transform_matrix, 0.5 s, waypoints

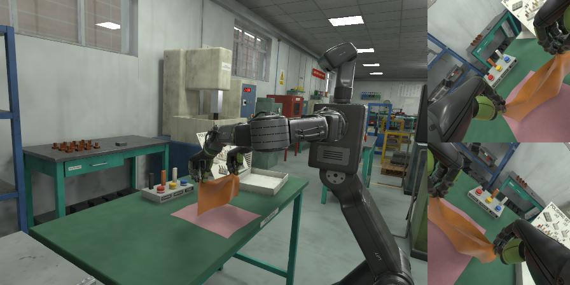R 412 113 154, 4 -1 -100, 100 -8 5, 0, tips 16 44 122, 21 58 125, 4 57 124, -12 53 122, -27 55 109. L 459 298 155, 6 -1 -100, -91 40 -6, 0, tips 16 -38 126, 22 -51 126, 4 -53 126, -12 -47 122, -28 -49 109. Base. Camera -100 1180 472, 50 -85 -16, -86 -51 5
right matrix: 0.077 0.996 0.045 0.412 0.997 -0.076 -0.012 0.113 -0.009 0.046 -0.999 0.154; gripper: 0.000; thumb: 0.016 0.044 0.122; index: 0.021 0.058 0.125; middle: 0.004 0.057 0.124; ring: -0.012 0.053 0.122; little: -0.027 0.055 0.109
left matrix: -0.401 -0.914 0.061 0.459 -0.916 0.402 -0.007 0.298 -0.018 -0.059 -0.998 0.155; gripper: 0.000; thumb: 0.016 -0.038 0.126; index: 0.022 -0.051 0.126; middle: 0.004 -0.053 0.126; ring: -0.012 -0.047 0.122; little: -0.028 -0.049 0.109
base: 0.000 0.000 0.000

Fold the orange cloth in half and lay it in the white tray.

right matrix: 0.077 0.996 0.038 0.412 0.997 -0.076 -0.010 0.114 -0.007 0.039 -0.999 0.153; gripper: 0.001; thumb: 0.016 0.049 0.120; index: 0.021 0.052 0.123; middle: 0.004 0.055 0.123; ring: -0.012 0.054 0.122; little: -0.027 0.056 0.109
left matrix: -0.402 -0.914 0.054 0.459 -0.916 0.402 -0.011 0.299 -0.012 -0.054 -0.998 0.155; thumb: 0.016 -0.058 0.119; index: 0.020 -0.041 0.122; middle: 0.005 -0.047 0.123
base: -0.009 -0.029 -0.022
